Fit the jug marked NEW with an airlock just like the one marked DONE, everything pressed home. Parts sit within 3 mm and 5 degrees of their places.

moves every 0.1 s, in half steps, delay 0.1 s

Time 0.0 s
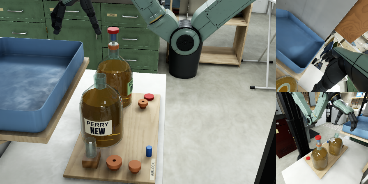C532 R450594501500600500400500502115t519487648i527625649m505626650r484626645e539598501

hold
B496500500
B486500500
B472500500
B461500500
B453500501
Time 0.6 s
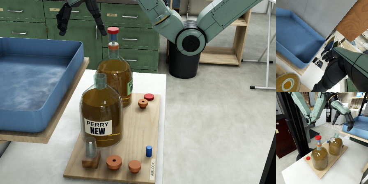C532 R460595501501600500400501502115t519487648i527625649m505626650r484626645e550598501

B449500501
B450500501
B455500500
B464500500
B475500500
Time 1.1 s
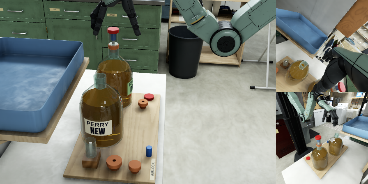C532 R486594500500600500400500502115t519487648i527625649m505626650r484626645e575598500

B489500500
hold
hold
hold
hold
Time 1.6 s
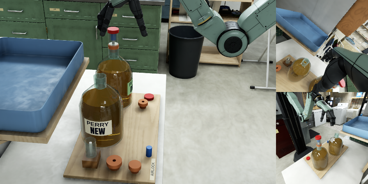C532 R487594500500600500400500502115t519487648i527625649m505626650r484626645e578598500

hold
hold
Ri501500500r500492501
Ri502500500m501500500r500462497
Ri503500500m502500500r502429468
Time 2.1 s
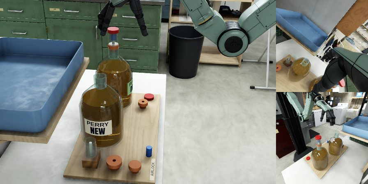C532 R488594500500600500400500502115t519487648i528625649m505626650r484610646e578598500

Rm503500500r502438444
Rr504469443
Rr501494468
hold
Rr500500497
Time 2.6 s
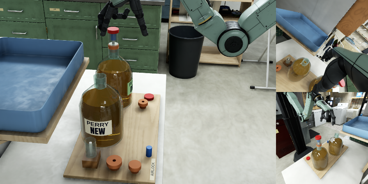C532 R488594500500600500400500502115t519487647i530625649m508626650r486548581e578598500

R502506503500498500500t500503501i500494501m500497500
R505516508500494500500t500506501i500491501m500493500
R509534518503486501500t500509501i500489500m500491500
R515556528504476502500t500510500i500490500m500490500
R522576536504470502500t500510500i500491500m500490500
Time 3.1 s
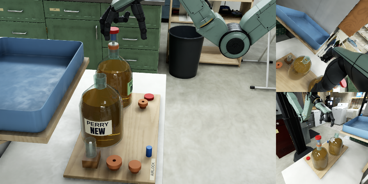C532 R490601504499600502400500491097t520497649i530611650m508616650r486549580e583602503

R531586538504466502500t500510500i500490500m500489500
R535592537507464503500t500510500i500490500m500489500
R536592534507464503500t500511500i500490500m500489500
R535590533507466503500t500511500i500496500m500490500
R535590533507466503500t500503500i500496500m500495500
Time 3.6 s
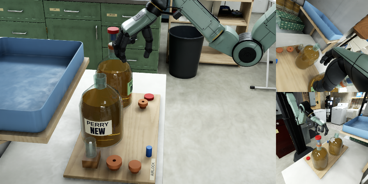C532 R499626514496600507409499458065t520514649i530597650m508598650r486549580e598612508

R534588531507466503500t500503500m500497500
R532582529508466505500r500500499
R529578527509464506500t500513499i500494499m500493499r500500497
R526576526509464506500t500501500i501500500m500499500r501500500
R523572526506466506500t500499500r500500501
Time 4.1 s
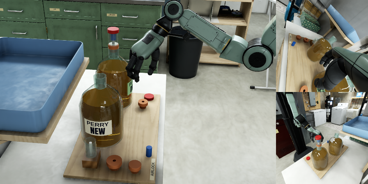C532 R507649522488599511428499430051t520522648i531592650m508592649r487549578e609617510

R519566526507466507500i500503500
R514562526507466507500
R511558526507466507500
R507552526506466510500
R501548525506466510500
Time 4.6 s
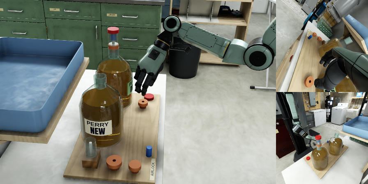C532 R510665529476596511455499411057t520518649i531595650m508594650r486549580e610616514

R494542525505468508500
R492534524504472507500
R490526518503476508500
R493516511501484506500
R495508508501492502500
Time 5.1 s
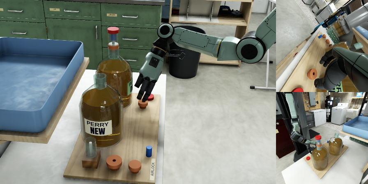C532 R508674534467594507478500402057t520518649i531595650m508594650r486549580e604613519

R498506504
R498504501500498500500
hold
hold
hold
R500510500t500503500i500497500m500497500
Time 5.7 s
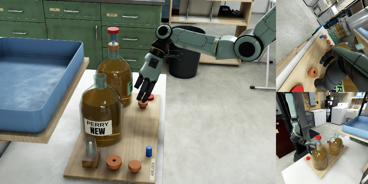C532 R507675535466594506480500402057t520518649i531595650m508594650r486549580e602612520

R503520501t500504500i500499500m500498500
R504530502t501512499i500495500m500495499r500500497
R501534502t500501500i500498500m500499500r500499500
R500526500t500497500r500500501
R502516499
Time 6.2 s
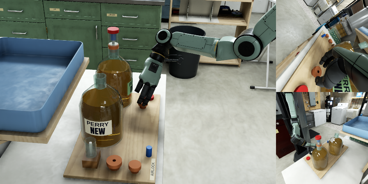C532 R508682535467594506480499402047t520524648i531591650m508591650r486548579e602611521

R502510499m500501500
hold
hold
R500500500
hold
hold
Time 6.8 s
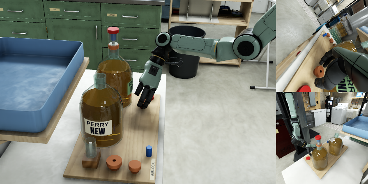C532 R508684535466594506480500402052t520521649i531591650m508592650r486549580e602611521

R500502500t500502500i500499500m500498500
R500504500t500505500i500495500m500495500
Rt500509500i500492500m500492500
Rt500510500i500490500m500490500
Rt500510500i500490500m500490500
R500500500t500505499i500498499m500498499r500500499
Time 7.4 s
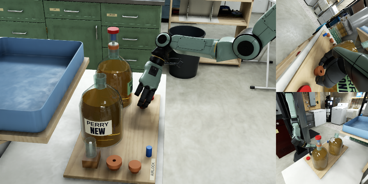C532 R508684535466594506480500402035t520528649i531582650m508582650r486549580e601611521

Rt502522494i499492497m499492496r500500497
R500500500t504537487i498485495m499485493r500500496
R499486498t504539485i497481495m499482493r500500496
R496468493t504539485i497478494m500479492r500500497
R486448474502498499500i497477493r500500497
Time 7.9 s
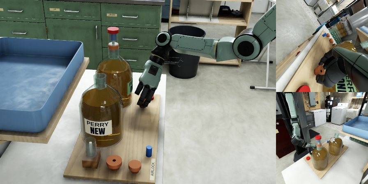C532 R507681535466594507480500402031t520532648i531583650m507583649r486549575e602611520

R473434453502496499500r500501497
R464424442501494497500r500501497
R460420440501490497500r500501497
R459418443499488498500
R460414447499488498500r500501497
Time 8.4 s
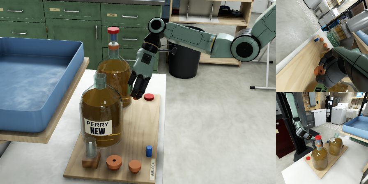C532 R498660520468594506487501401031t520531648i531582650m508582649r486550570e595609516

R460410452499488498500
R461406453499488498500
R461406456500486500500r500501499
R462406458500486500500
R461408456498486501500
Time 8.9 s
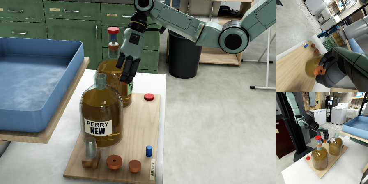C532 R488635507468595502499502400031t520531648i531582650m508582649r486552568e581599514

R457412454498486501500
R454420446498488501500
R452430438498490501500
R453452433498490501500
R457474435498492504500
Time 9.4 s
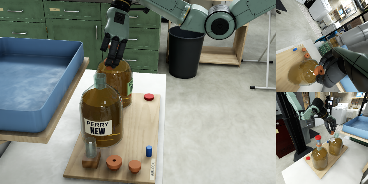C532 R475615491467594497510501401031t520531648i531582650m508582649r486552568e566585509

R470494453
R483504473
R492508486
R498506497
R500504500
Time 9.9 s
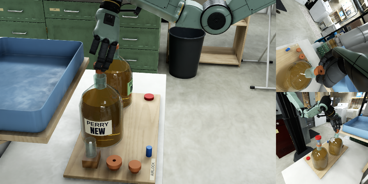C532 R470615484466594496512500401031t520531648i531582650m508582649r486552568e563581505

hold
hold
hold
R498500501498500497500
R498504501497500495500
R498512501497500495500
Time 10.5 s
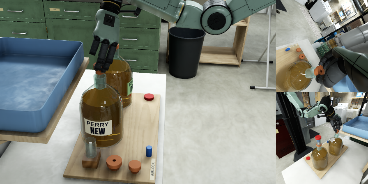C532 R470616484467594495512499401031t520531648i531582650m508582649r486552568e563580506

R498522501500500496500
R498522501
R500518500
R500510500
hold
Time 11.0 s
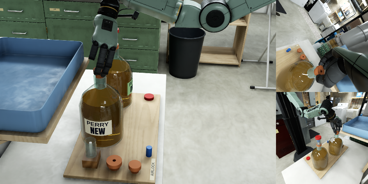C532 R470620484469595495512498401031t520531648i531582650m508582649r486552568e562580506

hold
R500516500
R500524500
R500532500
R500536500499500498500
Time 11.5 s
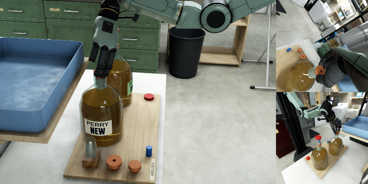C532 R470622484469595494512498401031t520531648i531582650m508582649r486552568e563580506

R498544501
R498546501
R501542502
hold
hold
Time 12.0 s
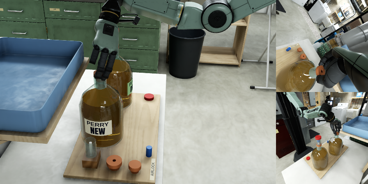C532 R470624484468594493512497401031t518531648i531581649m508582649r486552568e563580506

R499530503t504531490i498485496m499485495
R499520503t501511498i499495499m500495499
R498514501t500499500i500501500m501500500
R498506501m501500500
R499500503m500501500
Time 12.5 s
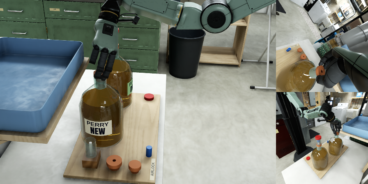C532 R470624484469595494512497401035t518529648i531583649m508583649r486552568e563580506

R499492503t501500500i499500500
R501488502t500498500i500502500m500502500
R500484500t501492500i500506500m500506500r500499503
R500474500t501491500i500510500m500509500r500499506
R502462496500502500500t501494500i500507500m500506500r500499506
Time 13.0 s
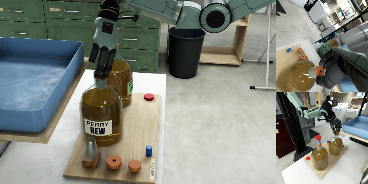C532 R470621484470595494512498401045t519524648i531588650m508588649r486551569e562580506

R511454472500510500500i500502500m500501500r500499506
R521458442501518497500i500498500r500499505
R527486419502526496500r500498505
R527520408502532496500t500501500r500499503
R522550411501534497500
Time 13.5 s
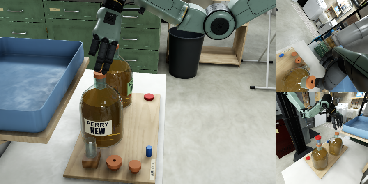C532 R474613471471596500496499400052t519520648i531592650m508591649r486548579e569589497

R517566421502534499500
R510578433504532500500
R501586441504532500500
R489590453504534502500
R479594463502534503500
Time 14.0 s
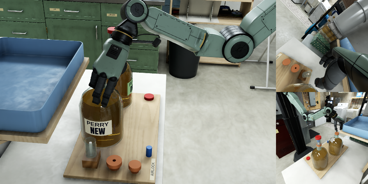C532 R477633452475596512464502407051t519521648i531592650m508591649r486548579e580600485

R470590479500534504500
R462584493501534506500
R459568502500528507500
R462552507499522506500
R473536510499514506500
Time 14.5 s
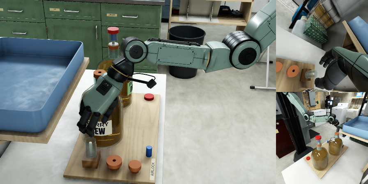C532 R467654449477595520438502422051t519521648i531592650m508591649r486549579e579599481

R485524507499508506500
R494514506
R498508504
hold
hold
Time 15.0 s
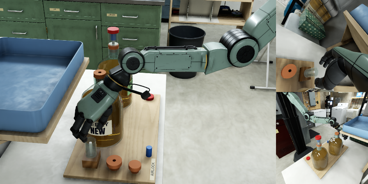C532 R464659450476595521434500425051t519521648i531592650m508591649r486549579e579598481

hold
hold
R499514498t500501500i500499500m500499500
R499528498t500503500
R499542498t501511499i499496500m500496499r500500498
R499550498t501500500i500500501m500501500r500500501
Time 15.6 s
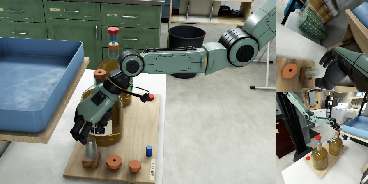C532 R464664450476595521434500425048t519523648i531591650m508590649r486549579e578597481

R502542499t500506499i500496500m500496500r500500499
R502526499t500495501i500501500m500501501r500500501
R500516500
R500508500i500502500
hold
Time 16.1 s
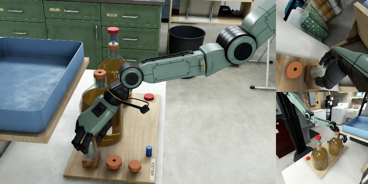C532 R464672450476595521434500425047t520523649i530590650m508589650r486548579e576595480

hold
R498506501t500503500i500499500m500498500
R497508502t500507500i500495500m500495500
Rt500510500i500492500m500492500
Rt500510500i500490500m500490500
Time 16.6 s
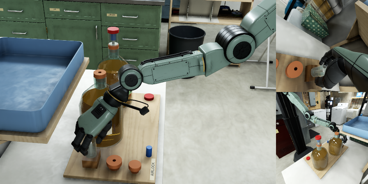C532 R464673450476595521434500425040t520527649i530587650m508586650r486548580e575595480

R500500500t500504500i500495500m500495500
Rt500501500i500499500m500499500
Rt501517495i499493498m500494497r500500498
R500498500t503532489i498486496m500487494r500500496
R500486500t504540484i498481494m499482492
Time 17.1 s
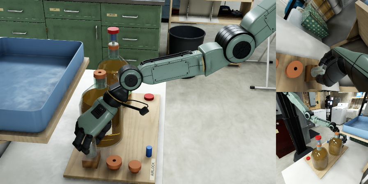C532 R464673450476595521434500425029t520533649i531582650m508581650r486549577e575595480

R500472500i498480493m499481492r500500496
R503458501t504539484i497478493m499480492r500500497
R507448503502498499500r500500497
R516434511501490497500t504536486i496480494m500481493r500501497
R527424516498482497500t504534487i497481494m500483493r500501497
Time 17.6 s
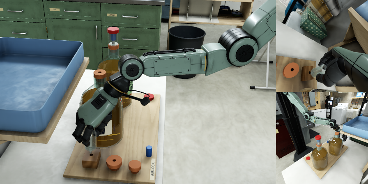C532 R465661451476595520436500423027t520534648i531581650m507580649r486549572e579599482

R533414519500476496500t503532488i497482495m500484494r500501497
R533404522500472493500t503531489i497483495m500485494r500501497
R525398522500470493500t503530489
R519398523500468493500t503529490m500486495r500502498
R513398528500468493500i498484496
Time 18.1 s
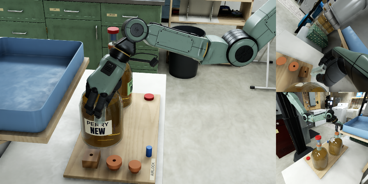C532 R473635456474596513459502409027t520534648i531582650m507580650r486551568e579599487

R507398533500470493500
R502400541500470496500
R496402547500468496500t502528490
R490410560501468497500
R485420571499470498500t502527491
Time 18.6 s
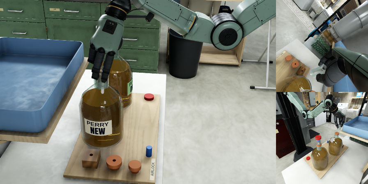C532 R474609467474596506487503401027t520534648i532582650m507580650r486552567e566586495

R484444576497476499500
R485466573496482500500
R489490554497488502500
R493502530498494501500
R497508514
